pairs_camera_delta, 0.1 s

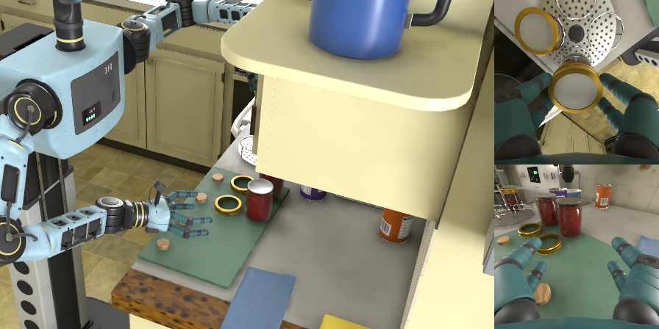R -121 119 1536, 89 1 46, 38 54 -75, 89, tips 19 -53 132, 19 52 131, -19 53 131, -19 -52 131. L 59 -229 1881, -7 83 56, -89 20 -42, 58, tips 19 36 130, 19 -38 131, -19 -38 131, -19 36 131. Base. Camera 1041, 7 -83 -56

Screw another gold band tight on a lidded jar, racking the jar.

R: position x=+0 y=+0 z=+0 rotation rx=+0.1 ry=+0.0 rz=-0.1 grip=+1 thumb thumb_x=+0 thumb_y=-1 thumb_z=+0 index index_x=+0 index_y=+0 index_z=+0 middle middle_x=+0 middle_y=+0 middle_z=+0 ring ring_x=+0 ring_y=+0 ring_z=+0 | L: position x=-1 y=+9 z=+7 rotation rx=+0.2 ry=+0.0 rz=-0.3 grip=-15 thumb thumb_x=-1 thumb_y=-16 thumb_z=-3 index index_x=+1 index_y=+25 index_z=-5 middle middle_x=+1 middle_y=+26 middle_z=-5 ring ring_x=+1 ring_y=-24 ring_z=-5 | base forward=+0 left=+0 turn_left=+0.0
